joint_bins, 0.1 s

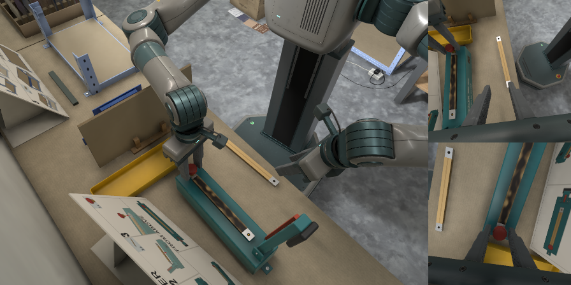R joints 78 8 -75 79 -104 100 158, 653 27 106, 0 0 -100, 100 -1 0, 39. L joints 91 61 -88 113 -67 74 -50, 523 233 183, -8 -46 -88, -99 17 0, 40. Torso joints 726. Base. Camera 962 344 862, -45 -35 -82, -64 77 2

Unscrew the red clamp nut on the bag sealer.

128 128 128 128 128 128 129 1 128 128 128 128 128 128 128 80 128 128 128 128
